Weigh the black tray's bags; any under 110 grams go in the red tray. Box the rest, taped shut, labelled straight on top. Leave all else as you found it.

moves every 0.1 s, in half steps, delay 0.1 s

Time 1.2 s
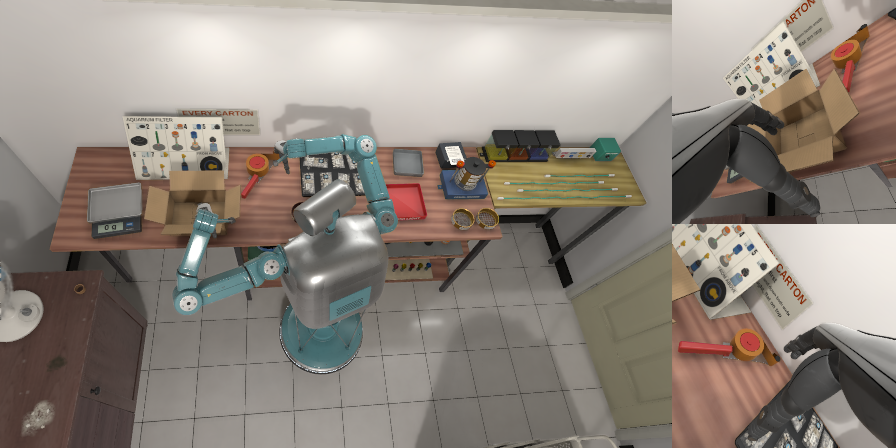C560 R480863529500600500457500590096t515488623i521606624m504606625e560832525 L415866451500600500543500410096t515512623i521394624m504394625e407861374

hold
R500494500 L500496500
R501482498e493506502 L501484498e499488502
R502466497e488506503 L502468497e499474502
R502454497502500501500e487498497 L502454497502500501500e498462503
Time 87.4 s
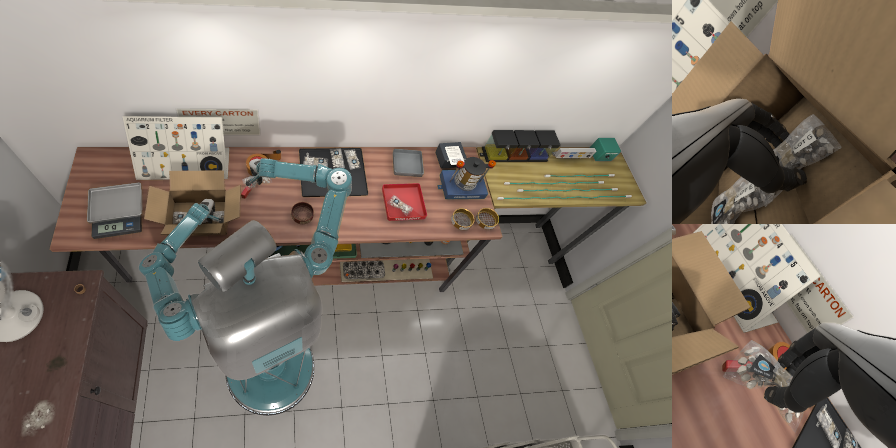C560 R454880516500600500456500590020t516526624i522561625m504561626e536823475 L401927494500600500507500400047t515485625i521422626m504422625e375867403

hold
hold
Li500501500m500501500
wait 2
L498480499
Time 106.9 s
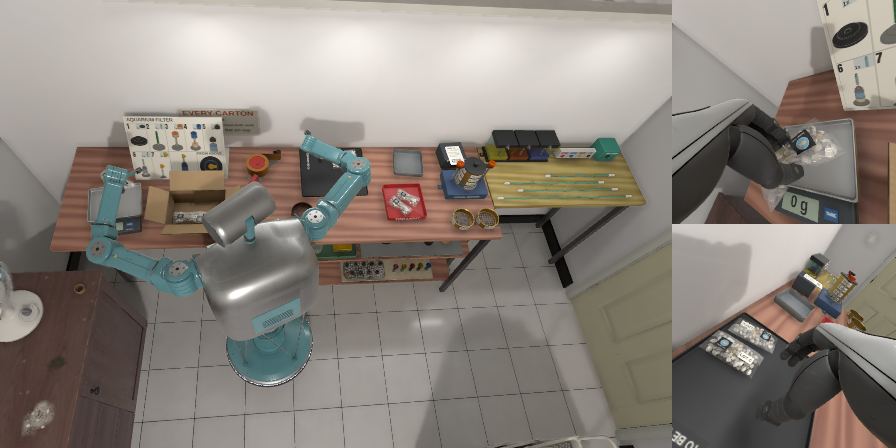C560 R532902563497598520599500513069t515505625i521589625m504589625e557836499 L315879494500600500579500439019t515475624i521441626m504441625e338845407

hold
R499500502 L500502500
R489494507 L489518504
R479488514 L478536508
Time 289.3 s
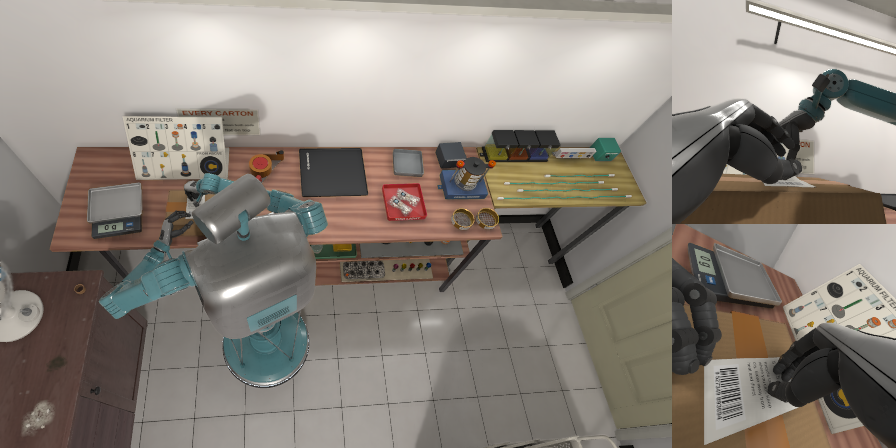C560 R387902498494600494421499561012t515534624i521560625m504560625e480868480 L386896471574519565529578444017t515469625i521438626m504437625e349867372

hold
hold
Rt500498501
R503512500t500494501i500504500m500514504 L496500502t500503500i500497500m500497501
R503500500t500487500i500510500m500521503 L482496506t500508500i500491500m500491501
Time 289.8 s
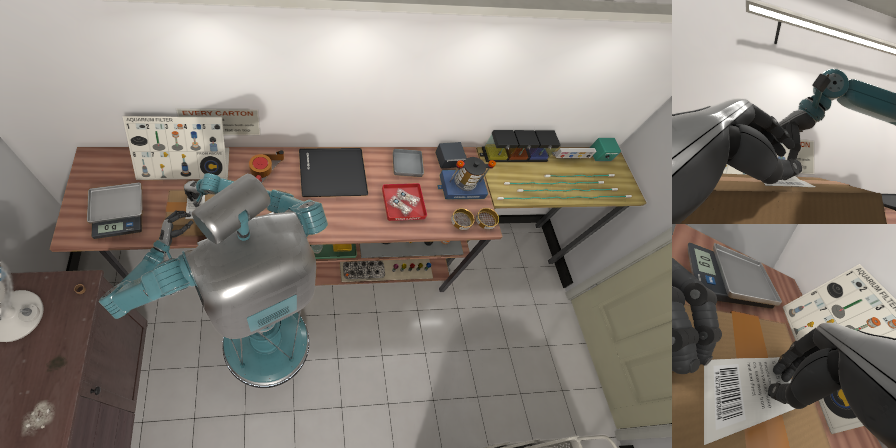C560 R387902499494600494421499561013t514532624i521560625m504560625e480868480 L386896471574519565529578444017t515469625i521438626m504437625e349867372

R504488498t501483500i500511500m500526502 L466490511t500513500i500486500m500486500
R503482490500502500500t501491500m500522501 L451484515t500517500i500483500m500484500
R502482478501504498500t501499500i500504500m500504499 L441478517t500516500i500485500m500485500
R501490470504506495500m500491498 L435476518
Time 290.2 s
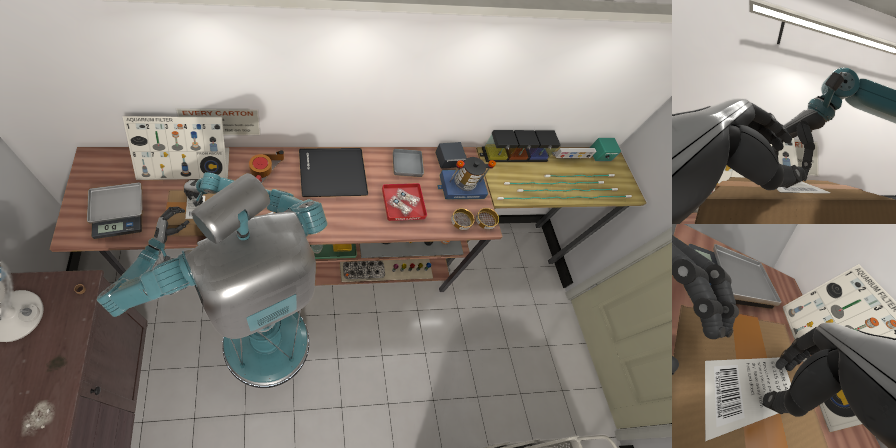C560 R387900498495600494421500562044t514518624i521571625m504584627e481868480 L379894473574519564529578444042t515481625i521424626m504424626e347865373

R500496467505506496500m500488498 L434478520
R501502466505506496500 L434478520
R502504468505506496500m500496500 L440478519
R503512477502504497500 L451482515
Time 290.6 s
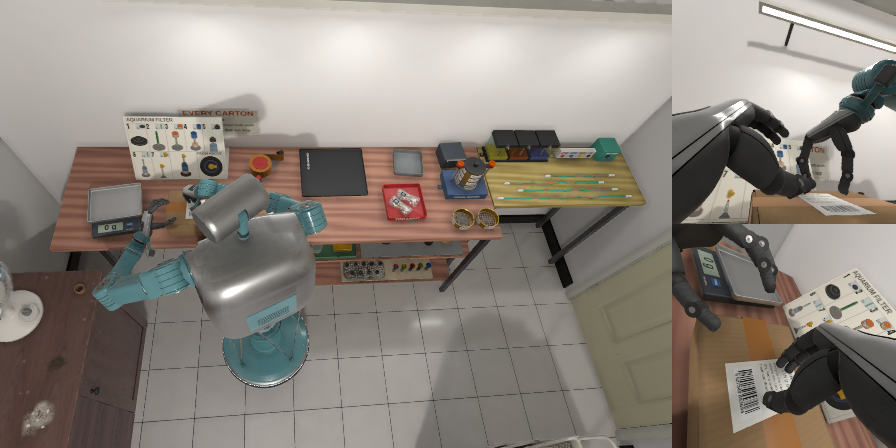C560 R388899491497600497424500565038t515520624i521572625m504574625e479869477 L365889477574519564529578444062t515492625i521415626m504415626e344861377

R501522486501502498500m500499500 L464488510
R501526496 L484494505
R500524497 L496498502
R500518500
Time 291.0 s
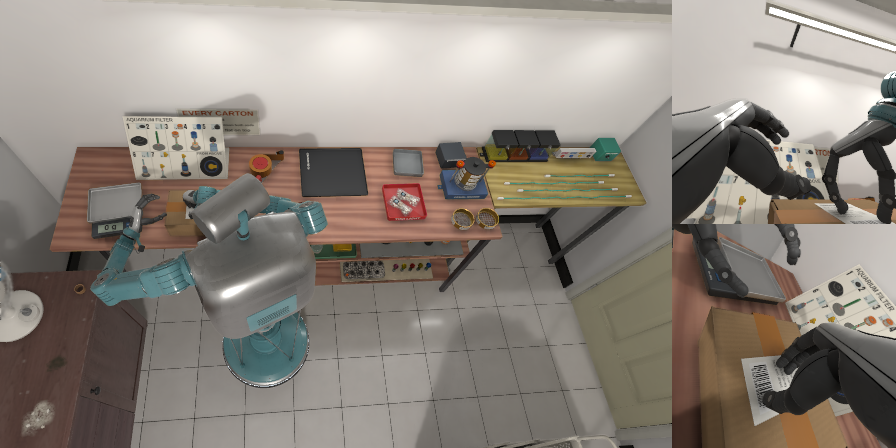C560 R388902488498600499426499567037t515520624i521572625m504573625e479871475 L357886479574519564529578444063t515492625i521415626m504414626e343859380

R502518501t501501500
Rt502501500
hold
hold
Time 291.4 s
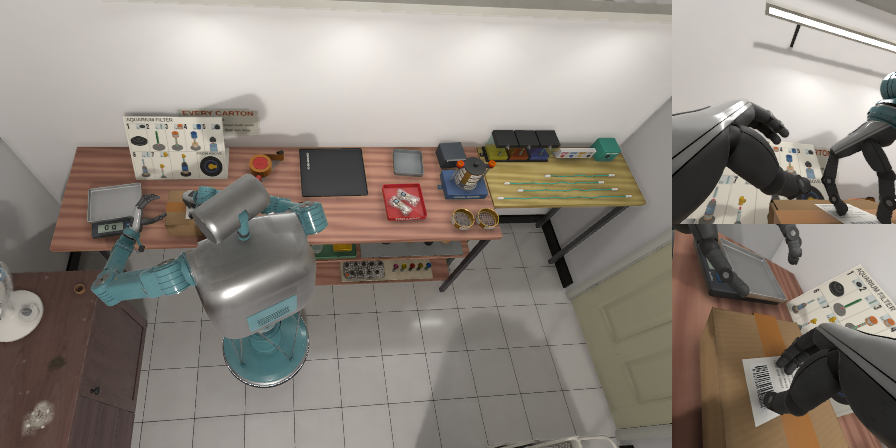C560 R388903488498600498425500567037t514520624i521572625m504572625e478870475 L358886479574519565529578444063t515492625i521415626m504414626e343859380

R502500501t503498500i500504500m500505500
R506480502i500505500
R522452502t502491500i500510500m500511500
R543434500t499487500i500512500m500512500
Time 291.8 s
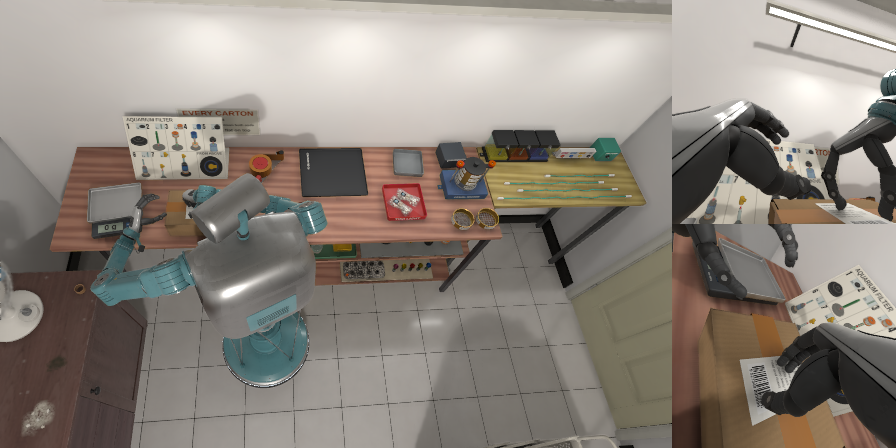C560 R389900488499600499425500567043t516518624i521576625m504577625e478870475 L357886479574519565529578444063t515492625i521415626m504414626e343859380

R562434502t499486500i500513500m500513500e535494530
R573440504t499490500e544492534
R578444505m500504500e552480548
R573448504e553464559
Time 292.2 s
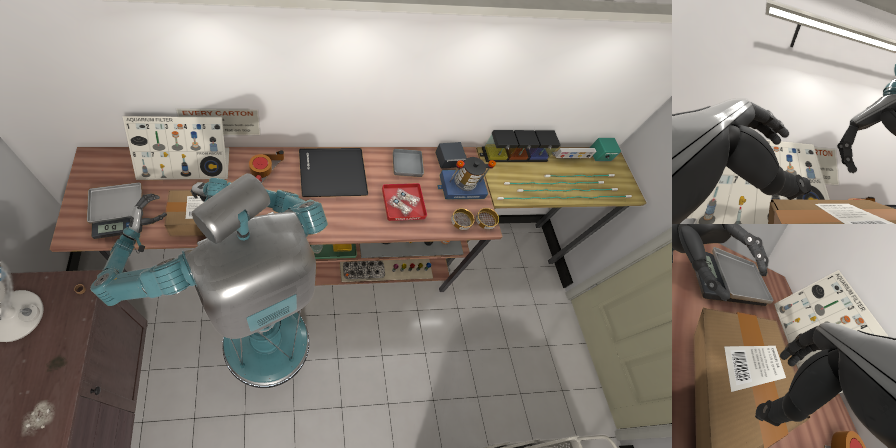C560 R402886488498600499426499567071t515504624i521590625m504590625e486869481 L357886479574519565529578444063t515492625i521415626m504414626e343859380

R557460501e541466545
R537472501
R520486500
hold
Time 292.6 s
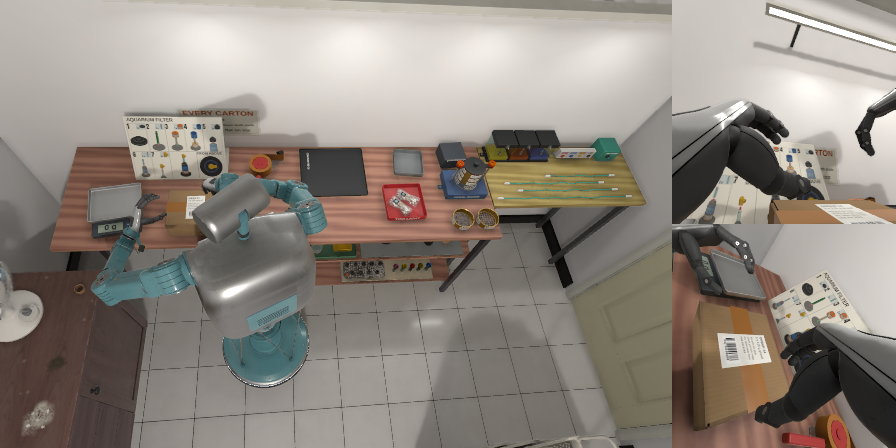C560 R413879489498600499425499567073t515503624i521591625m504591625e495864489 L357886479574519565529578444063t515492625i521415626m504414626e343859380

hold
hold
L495486496t500505500i500495500m501495500
L489472491
L483454486
